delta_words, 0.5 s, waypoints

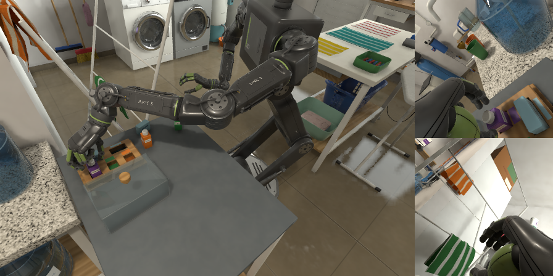R -85 676 1081, -89 42 -18, -41 -91 -8, 45, tips 15 17 125, 21 77 125, 4 77 125, -12 77 122, -28 79 110. L -326 560 453, 3 99 -14, 76 6 65, 43, tips 15 -18 124, 23 -76 125, 6 -76 125, -10 -40 66, -22 -39 60. Base. Camera 1495, 4 70 72, 100 -6 0

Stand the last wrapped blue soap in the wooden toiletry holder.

R right 0 tipaway 0 close 1t500500500i500500500m500501500r500500500l500500500 L up 22 close 1t499500500i500500500m500500500l500500499 B500500500
